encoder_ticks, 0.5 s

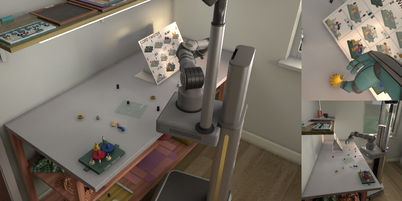R joints 58 84 -68 54 107 89 -112, 214 -526 71, 0 0 -100, 100 -2 0, 29, tips 12 18 105, 20 60 106, 5 60 105. Torso joints 567. Base. Camera -271 1338 1110, 31 -76 -57, -92 -38 0
2706,3003,1279,2662,3262,3056,775,29,12,18,105,20,60,106,5,60,105,567,0,0,2048

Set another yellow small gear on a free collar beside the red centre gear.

2718,3045,1305,2624,3269,3011,772,29,13,19,105,20,59,105,5,60,105,567,0,0,2048
